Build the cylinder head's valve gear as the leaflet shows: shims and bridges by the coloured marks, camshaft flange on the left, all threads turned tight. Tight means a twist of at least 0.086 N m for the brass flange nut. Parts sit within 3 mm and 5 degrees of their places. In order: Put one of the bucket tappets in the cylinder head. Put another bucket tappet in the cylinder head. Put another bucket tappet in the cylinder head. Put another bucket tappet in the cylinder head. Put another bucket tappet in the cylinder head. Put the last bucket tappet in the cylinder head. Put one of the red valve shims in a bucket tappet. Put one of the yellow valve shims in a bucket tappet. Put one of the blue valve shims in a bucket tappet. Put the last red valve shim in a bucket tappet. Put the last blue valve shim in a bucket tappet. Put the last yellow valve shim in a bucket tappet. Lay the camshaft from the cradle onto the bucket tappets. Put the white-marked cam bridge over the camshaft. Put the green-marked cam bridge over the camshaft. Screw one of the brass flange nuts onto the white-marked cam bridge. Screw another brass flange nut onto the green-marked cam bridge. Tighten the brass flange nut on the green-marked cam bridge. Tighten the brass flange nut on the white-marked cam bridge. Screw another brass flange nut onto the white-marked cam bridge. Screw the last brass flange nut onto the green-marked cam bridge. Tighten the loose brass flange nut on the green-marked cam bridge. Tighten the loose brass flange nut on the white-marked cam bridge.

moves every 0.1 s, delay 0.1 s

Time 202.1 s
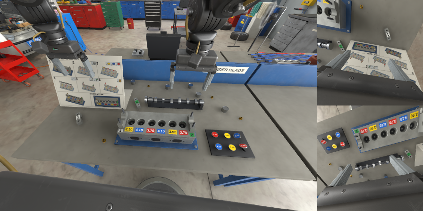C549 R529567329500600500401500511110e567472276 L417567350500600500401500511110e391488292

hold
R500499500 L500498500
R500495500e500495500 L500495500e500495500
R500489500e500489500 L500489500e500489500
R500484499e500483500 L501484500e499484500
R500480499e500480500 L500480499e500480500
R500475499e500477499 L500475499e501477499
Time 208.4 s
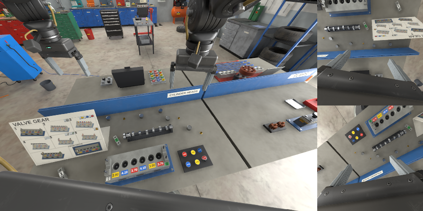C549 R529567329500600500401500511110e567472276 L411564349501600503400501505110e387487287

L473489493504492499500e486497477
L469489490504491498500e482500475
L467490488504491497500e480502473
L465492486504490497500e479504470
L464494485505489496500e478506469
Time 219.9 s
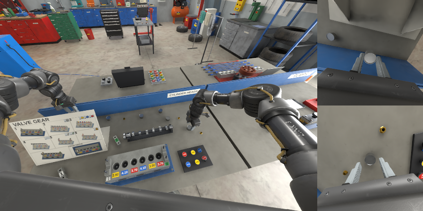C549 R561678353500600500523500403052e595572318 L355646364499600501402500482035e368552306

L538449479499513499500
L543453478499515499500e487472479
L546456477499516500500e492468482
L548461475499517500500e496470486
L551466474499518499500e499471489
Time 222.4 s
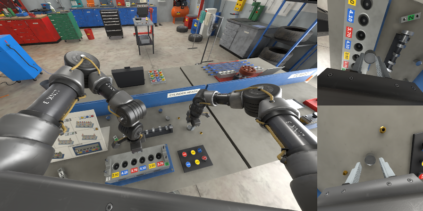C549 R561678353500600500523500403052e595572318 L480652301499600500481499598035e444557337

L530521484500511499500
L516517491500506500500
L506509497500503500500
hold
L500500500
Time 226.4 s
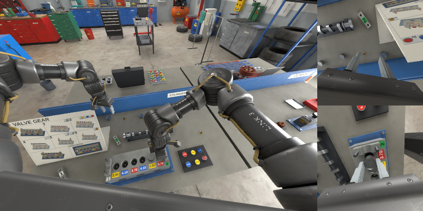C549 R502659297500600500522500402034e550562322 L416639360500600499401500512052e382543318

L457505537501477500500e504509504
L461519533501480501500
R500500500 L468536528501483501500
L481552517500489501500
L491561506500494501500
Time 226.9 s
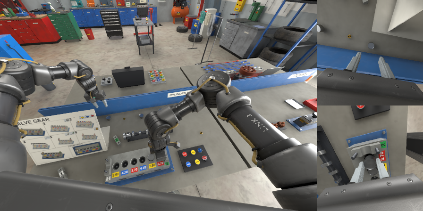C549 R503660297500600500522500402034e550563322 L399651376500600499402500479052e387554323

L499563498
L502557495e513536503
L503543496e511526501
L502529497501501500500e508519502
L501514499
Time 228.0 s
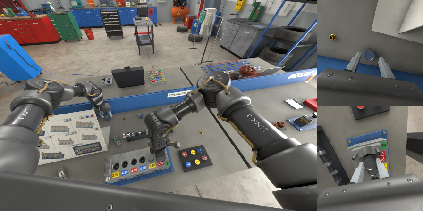C549 R503660297500600500522500402034e550563322 L398678375500600500402500478052e393571325

R500511500 L502517502
R500514500 L502516501
R500513501 L500508501500500500478
R500510499 L500503500
R500506499500500500510
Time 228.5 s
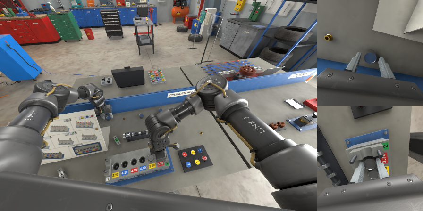C549 R503666297500600500522500402034e550568321 L399683375500600500402500478042e396576325

R500501500500500500507
R500500500
hold
hold
hold
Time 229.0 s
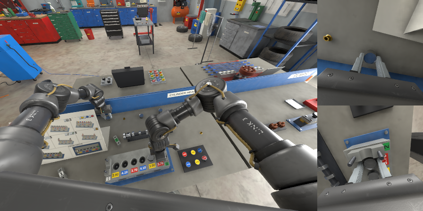C549 R502667298500600500522500402041e550568321 L399683375500600500402500478035e396576325

R500498499 L500498500
R501489499 L500488500
R501477500500500500511 L500475500
R504460503501503500500 L500456501
R509451504500507500500 L500440501e481458497
R522462512500516500500 L501430502e483451496
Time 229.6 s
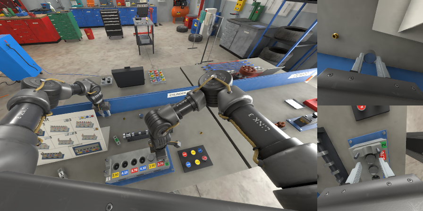C549 R504653298500600500518500402052e553557323 L399668376500600500402500478035e390565324

R534484519500525500500 L503430500500502500500
R541504524500530500500 L512437491499507500500
R542516525500532500500e547508501 L522447480499513500500
R541523524500532500500 L532467467499520500500e485473487
R540524523500531500500 L538484458500524500500e489482490
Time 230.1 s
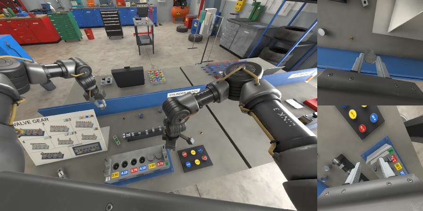C549 R522653309500600500469500405052e574556323 L406639369500600500400500494035e381545318

R539524523500530500500 L541495455500526500500
R540525523500530500500 L542500455499526500500
R539525523500529500500 L543503455499526500500
R535522521500526500500 L543506456499526500500
R526516515500520500500 L542509456499526500500e515501511
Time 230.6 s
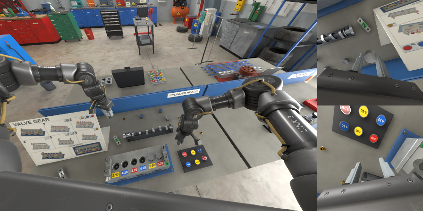C549 R541666321500600500427500432052e594566319 L426640347499600501407499538035e381543318

R517510510500514500500 L542511455499526499500e519504514
R507505504 L540512456499526499500e526506517
L541514456500526499500
R500500500 L540515457500525500500
L541515456500525500500
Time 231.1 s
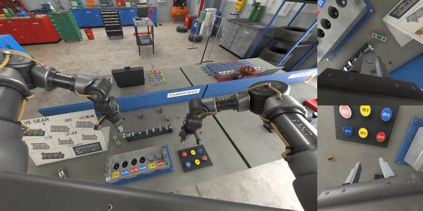C549 R546669323500600500419500441052e598568318 L447647325500600501433499574035e395547327

L541514457499525500500
L541514457499525500500
L541514456500525500500e567519519
L540514456500525500500e573520514
L538513459500524500500e571522508
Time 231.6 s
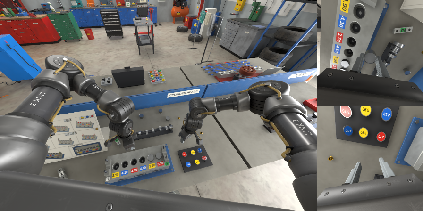C549 R546669324500600500419500441052e598568318 L467654304500600501471499596035e426557337

L535513463500522500500e565523503
L525513474500515500500e547519499
L513513485500509500500e526516497
L505509494e509511498
Le503504499
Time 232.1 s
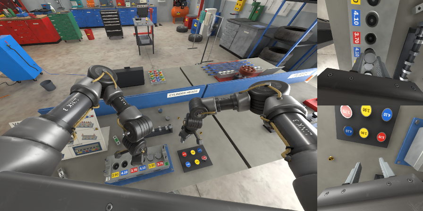C549 R546668324500600500419500441052e597568318 L478660292500600501495499600035e446566337

hold
hold
R501500499500501500500
hold
hold
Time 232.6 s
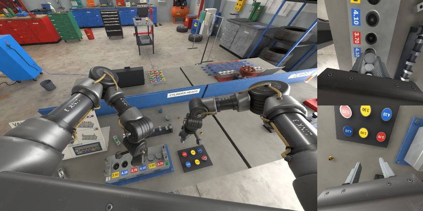C549 R546669323500600500419500442052e597568318 L478660292500600501495499600035e446566337

hold
hold
R500500500 L500505500499500500500
L500511500
L500514500
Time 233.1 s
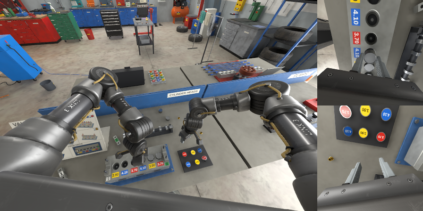C549 R546669324500600500419500442052e598568318 L478663292500600500495500600035e445568336

L500513500
L500509499
L500505500500500500510
L500502500500500500507
hold
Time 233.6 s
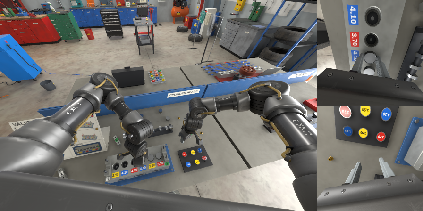C549 R546669323500600500419500442052e598568318 L478667292500600500495500600041e444572336

hold
hold
hold
L500498500
L500491501
L499483507500500500510
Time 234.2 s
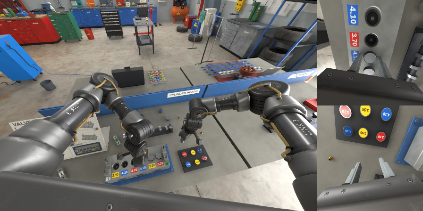C549 R546669323500600500419500442052e598568318 L478666292500600499495500600042e444571336

L497483525500499500500
L494489545500498500500
L491499558500496500500e454484501
L489506563500496500500e460491498
L490510565500496500500e469496497
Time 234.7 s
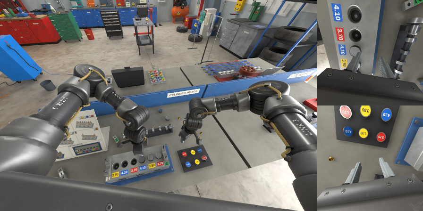C549 R546669324500600500419500442052e598568318 L476662310500600499491501600052e428563337

L491510563501497499500e479497497
L492510563501497500500
L491510563501496500500
L491511564501496500500
L490512564501496500500
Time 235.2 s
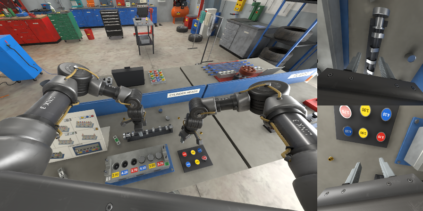C549 R546669324500600500419500442052e597568318 L471667342500600499485501599052e422563336

L491513563501497500500e517507502
L492513561501497500500e522509501
L493513557501497500500e528514501
L493513550501497500500e531517500
L495514535
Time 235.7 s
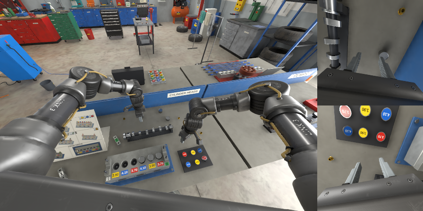C549 R546669323500600500419500442052e598568318 L467673373500600499479501598052e433569336

L498513521501499500500
L500510507
hold
hold
hold
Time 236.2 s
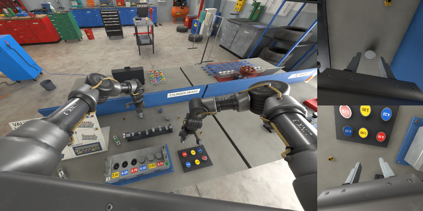C549 R546669323500600500419500442052e598568318 L466678380500600500478500598052e439573336

hold
L501510500
L501518501
L501517500e510520496
L500508500500500500478
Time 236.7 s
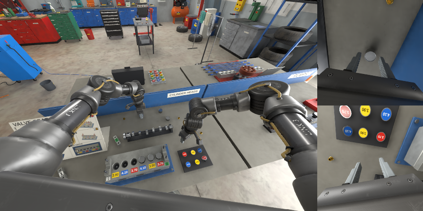C549 R546669323500600500419500442052e598568318 L466682381500600500478500598052e442578335

hold
hold
L500500500
hold
hold
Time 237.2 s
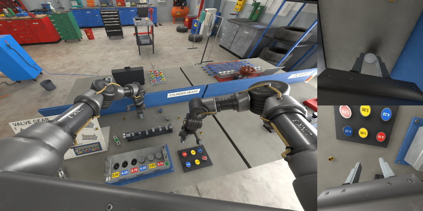C549 R546669324500600500419500442052e598568318 L466683381500600500478500598034e442579334

hold
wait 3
L500498500
L501490499
L502480495500502500500
L507471482500507500500
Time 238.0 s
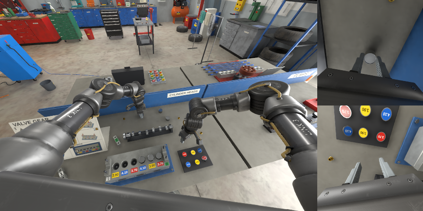C549 R546669323500600500419500442052e598568318 L466680380500600500479500598034e439576335

L513468467500514500500
L517471455500519500500
L520477449499521500500e484476502
L521482446499522500500e493480502
L522486447499522500500
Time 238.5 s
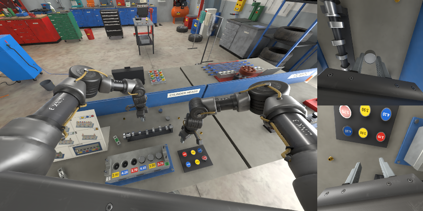C549 R546669323500600500419500442052e598568318 L475667359500600501509499600034e429563337

L520489451499521500500
L519492455499519500500
L514495465500515500500
L509498477500510500500
L505499488
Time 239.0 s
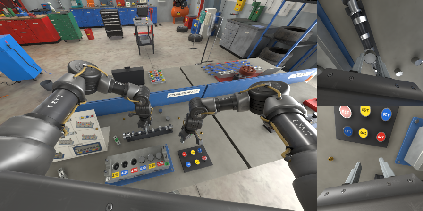C549 R546669324500600500419500442052e598568318 L483663339500600501538499593034e432560337

L502500496499502500500
L500500499
hold
hold
B500500503
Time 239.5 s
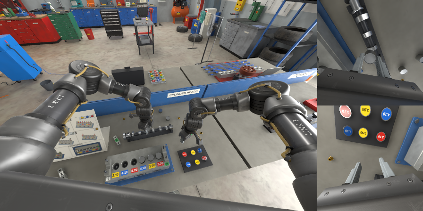C549 R546669323500600500419500442052e598568318 L483664338500600500539500592034e432561337

B499500512
B499500525
R498500500 L498499500 B498500539
B497500551
R497499500 L497500500 B497500560
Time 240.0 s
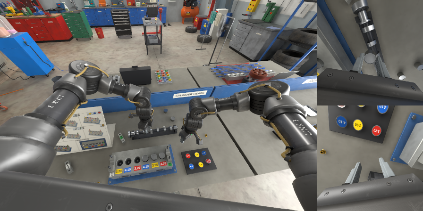C549 R545669323500600500419499442052e597568318 L483663338500600500539500592034e431560337

B497500567
L499499499 B496500573
R500500500500499500500 B496500577
B496500576
B496500575
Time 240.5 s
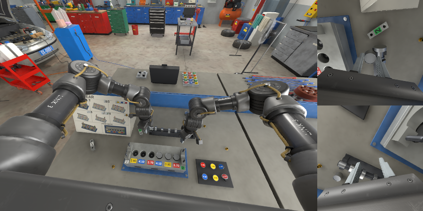C549 R545669324500600500419500441052e597568318 L483663338500600500539500592034e432560337

B497500570
B498500562
B498500555
L502500500 B498500543
R501500499 B499500531
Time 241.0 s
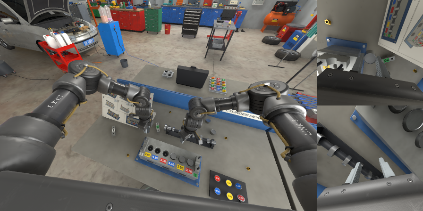C549 R546669324500600499419500441052e598568318 L483664338500600500539500592034e432560337

B499500518
R502500499 L502499500
hold
R502500500501501500500
R501500500
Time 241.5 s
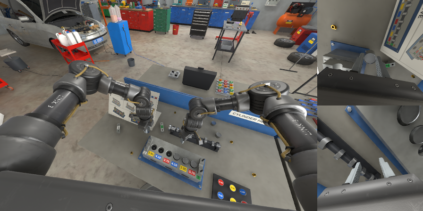C549 R546669324500600500419500441052e597568318 L483663338500600500539500592034e432561337

R500500500500500500500
hold
hold
hold
hold
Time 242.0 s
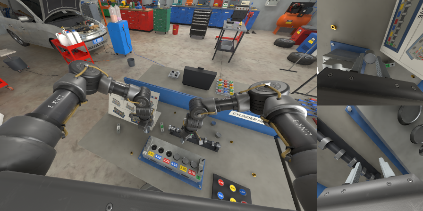C549 R546669324500600500419500441052e598568318 L483664338500600500539500592034e432561337

R508500504500504500500 L502491495
R517500510500508500500 L504481490
R531500519500514500500 L508466482
R542500525500518500500 L511456474
R549500528500522500500 L515457465
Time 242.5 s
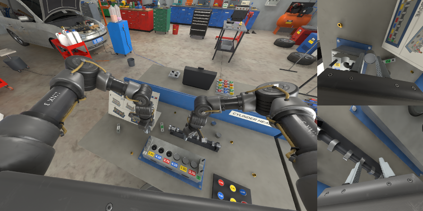C549 R557669330500600500410500456052e606568315 L486652332501600500539500592034e433553337

R551501529500523500500e528496486 L518466457e522476499
R551502530501523500500e524497488 L520486451e534491500
R551503531501523500500e519500489 L519506452e538507498
R551505531500523500500e515503490 L513529467
R550507531500523500500e508505495 L506541486
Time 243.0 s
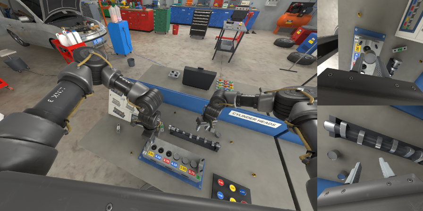C549 R582670346499600500400499495052e617568309 L494649311500600500539500592034e447552338

R550508532500523499500 L501540498
R548509531500523499500 L499527501
R546508528501522500500 L499512501
R541508524501519500500 L500504499
R531510517501514499500
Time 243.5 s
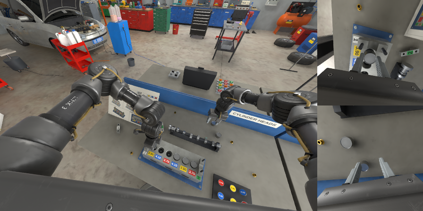C549 R606674360499600500406499533052e616572309 L495660310500600500539500592034e448562337

R517511511501508499500
R507508505
hold
hold
R500500499500500500500
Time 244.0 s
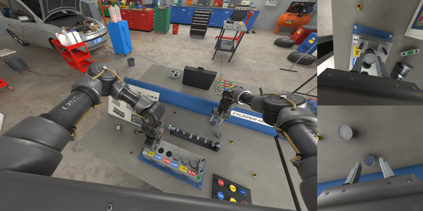C549 R611677363500600500408500539052e612576310 L495660310500600500539500592034e448562337

hold
hold
hold
R500510500 L499505500
R501518500 L499511499
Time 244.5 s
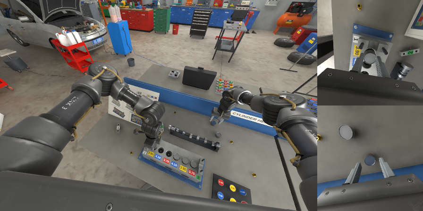C549 R611678363500600500408500540052e611577310 L495661310500600500539500592034e448563337

R501517500 L500514499
R500508501500500500478 L500513500
R500503500 L500510500
L500506500500500500510
L500501500500500500508
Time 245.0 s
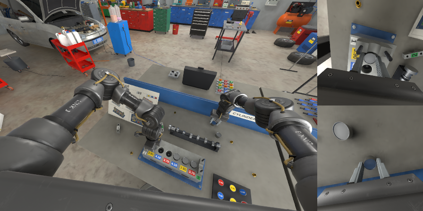C549 R611683363500600500408500540034e608581310 L495667310500600500539500592034e448568336

hold
hold
R500499501500500500495
hold
R499498500 L500498499
